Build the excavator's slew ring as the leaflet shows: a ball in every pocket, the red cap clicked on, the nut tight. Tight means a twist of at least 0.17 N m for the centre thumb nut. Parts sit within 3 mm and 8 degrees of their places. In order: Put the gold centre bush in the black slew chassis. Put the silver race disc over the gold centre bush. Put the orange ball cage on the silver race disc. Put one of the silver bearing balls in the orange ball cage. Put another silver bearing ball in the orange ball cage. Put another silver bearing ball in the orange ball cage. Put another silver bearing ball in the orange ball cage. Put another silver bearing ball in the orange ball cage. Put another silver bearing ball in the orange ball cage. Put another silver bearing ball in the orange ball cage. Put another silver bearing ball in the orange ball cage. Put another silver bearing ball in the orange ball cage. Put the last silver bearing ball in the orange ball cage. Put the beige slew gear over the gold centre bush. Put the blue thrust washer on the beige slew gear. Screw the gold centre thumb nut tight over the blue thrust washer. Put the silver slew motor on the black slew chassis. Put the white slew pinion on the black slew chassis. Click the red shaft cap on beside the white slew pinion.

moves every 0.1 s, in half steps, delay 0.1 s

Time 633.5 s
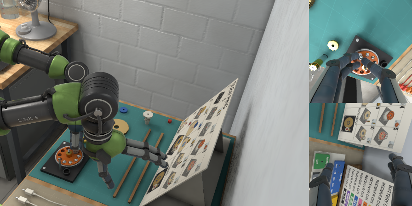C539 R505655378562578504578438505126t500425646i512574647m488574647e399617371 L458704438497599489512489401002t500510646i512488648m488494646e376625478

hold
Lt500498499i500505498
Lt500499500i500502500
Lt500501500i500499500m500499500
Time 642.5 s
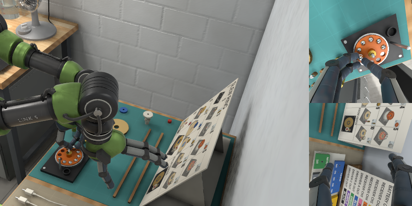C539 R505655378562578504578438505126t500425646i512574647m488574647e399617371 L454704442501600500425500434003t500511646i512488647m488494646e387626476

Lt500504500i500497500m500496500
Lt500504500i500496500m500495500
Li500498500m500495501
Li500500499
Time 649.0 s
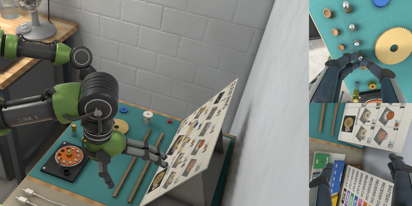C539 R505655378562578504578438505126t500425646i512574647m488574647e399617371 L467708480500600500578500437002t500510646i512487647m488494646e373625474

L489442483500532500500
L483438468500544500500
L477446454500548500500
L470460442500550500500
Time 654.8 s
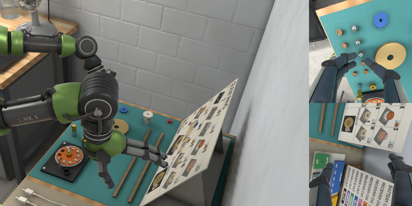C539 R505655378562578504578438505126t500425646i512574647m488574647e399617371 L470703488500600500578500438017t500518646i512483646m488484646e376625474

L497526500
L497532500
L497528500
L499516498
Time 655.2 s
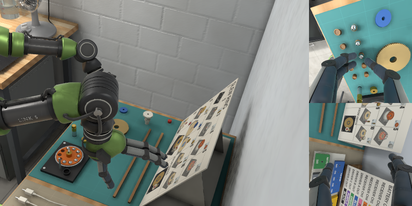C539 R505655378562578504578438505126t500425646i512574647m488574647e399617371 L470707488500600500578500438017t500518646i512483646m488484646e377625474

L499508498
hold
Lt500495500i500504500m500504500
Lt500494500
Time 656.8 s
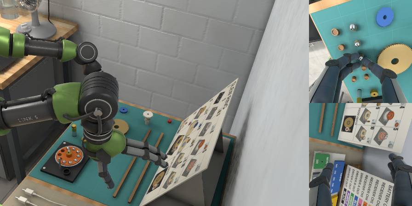C539 R505655378562578504578438505126t500425646i512574647m488574647e399617371 L470709488500600500578500438003t500512645i512488647m488494646e378626474

L495472496500504500500
L489446483500510500500
L480428462500518500500
L466428430500526500500
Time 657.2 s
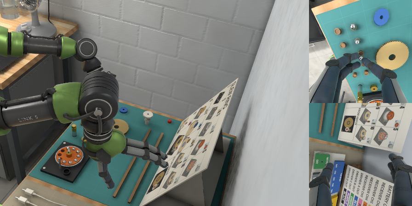C539 R505655378562578504578438505126t500425646i512574647m488574647e399617371 L469704487500600500576500435003t500511645i512489647m488494646e377625474

L451444404500530500500
L439466383500532500500
L434484374499534498500
L435494371497534500500
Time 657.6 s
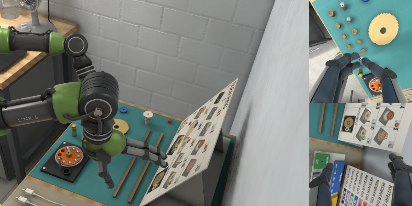C539 R505655378562578504578438505126t500425646i512574647m488574647e399617371 L462695471500600501565501424003t500511645i512489647m488494646e367624474

L435500371497534500500
L438508371498532501500
L436518375498532501500
L447536397497530500500
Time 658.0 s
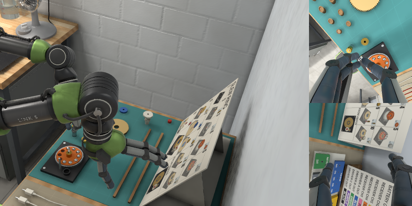C539 R505655378562578504578438505126t500425646i512574647m488574647e399617371 L452695451500600501549501413003t500511645i512488647m488494646e360622480

L460548422497524500500
L476550456497516500500
L487540477
hold
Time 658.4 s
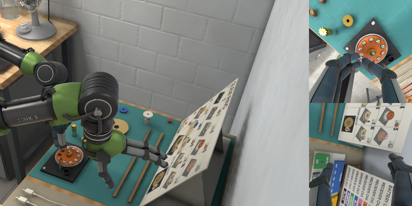C539 R505655378562578504578438505126t500425646i512574647m488574647e399617371 L446702438500600501537500407003t500511645i512488647m488494646e361623485

L498510497
hold
hold
hold
L500500500500502500500t500499499i500502499
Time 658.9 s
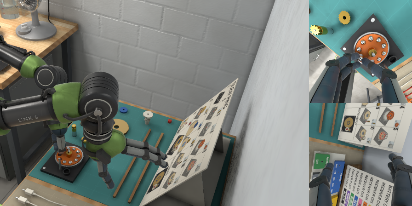C539 R505655378562578504578438505126t500425646i512574647m488574647e399617371 L446704438500600500537500407003t500511645i512488647m488494646e362623485

Lt500501500i500501500
Lt500502500i500498500m500498500
L497498500t500503500i500497500m500497500
Lt500503500i500496500m500496500
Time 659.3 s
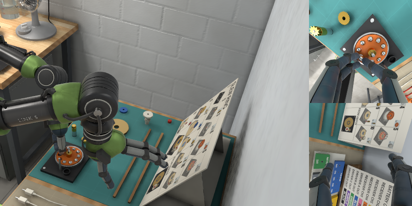C539 R505655378562578504578438505126t500425646i512574647m488574647e399617371 L446704438500600500536500407005t500513645i512488647m488493646e363623485

hold
Lt500501500i500499500m500495501
hold
L498492501500498500500t500502500i500498500m500494501
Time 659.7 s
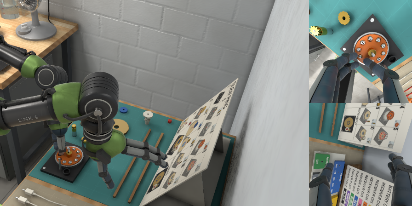C539 R505655378562578504578438505126t500425646i512574647m488574647e399617371 L446704438500600500536500407011t500516645i512485647m488489646e363623485

L501478504
L509464521500492500500t500502500
L521452550500486500500
L534456580500478500500i500500499
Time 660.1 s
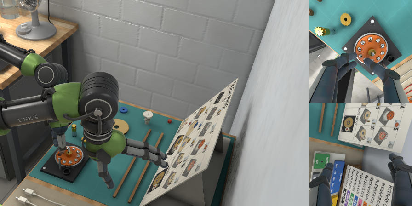C539 R505655378562578504578438505126t500425646i512574647m488574647e399617371 L446702439500600500537500407017t500517645i512483647m488484647e362623485

L546468604500474500500
L554482618502470499500
L557492625502470499500
L558498627503470500500
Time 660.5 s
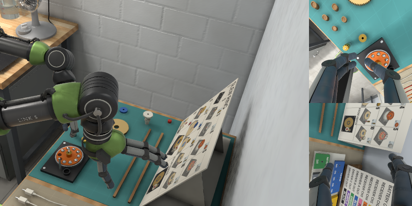C539 R504655378562578504578438505126t500425646i512574647m488574647e399617371 L453696453500600499549499413017t500518645i512483646m488483647e360623479

L558500627503470500500
L558500627503470500500
L557502628503468500500
L556510624503470500500
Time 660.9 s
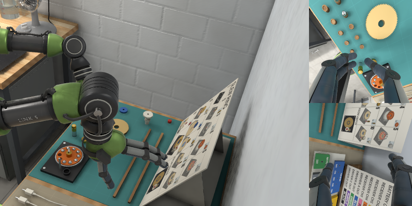C539 R505655378562578504578438505126t500425646i512574647m488574647e399617371 L463696474500600499563499423017t500518645i512483646m488483647e367624473

L551524615503472500500
L540534590502476499500
L525540559502482499500
L512532529
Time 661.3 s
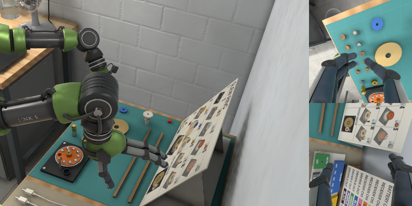C539 R505655378562578504578438505126t500425646i512574647m488574647e399617371 L471699492500600499575500434017t500518645i512483646m488483647e379626474

L503520510
hold
hold
hold
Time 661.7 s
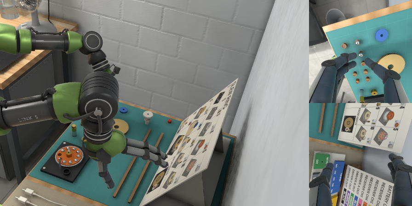C539 R505655378562578504578438505126t500425646i512574647m488574647e399617371 L473703496500600500578500437017t500518645i512483646m488483647e382626475

hold
hold
L498512497
L498524497500498500500
L496532498
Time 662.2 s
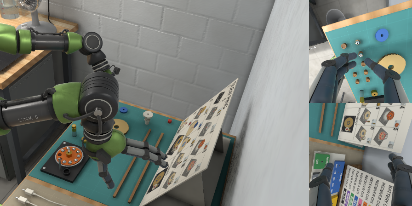C539 R505655378562578504578438505126t500425646i512574647m488574647e399617371 L473704496500600500578500437017t500518645i512483646m488483647e382626475

L497528500
L497518500
hold
L499500498500500500500
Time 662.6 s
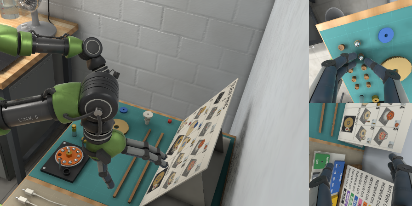C539 R505655378562578504578438505126t500425646i512574647m488574647e399617371 L473709496500600500578500438017t500518645i512483646m488483647e383626476

Lt500496500i500503500m500505500
L497498500t500495500i500504500
Lt500495500m500506500
Lt500495500i500504500m500506500
